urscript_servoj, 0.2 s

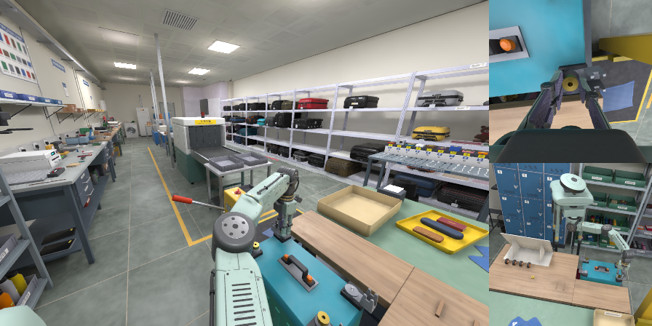R joints -54 104 94 55 -104 -95 -153, 818 292 53, 0 0 -100, 47 88 0, 27. Torso joints 620. Base. Head 37 17. Camera 230 57 536, 76 58 -29, 61 -80 0
servoj([-0.9449, 1.8129, 1.6434, 0.9607, -1.8086, -1.6519, -2.6677])
rq_move(198)
set_torso([0.620])
set_base([0.000, 0.000, 0.0000])
set_head([0.6499, 0.2930])

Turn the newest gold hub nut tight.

servoj([-0.9449, 1.8168, 1.6506, 0.9611, -1.8158, -1.6479, -2.4753])
rq_move(222)
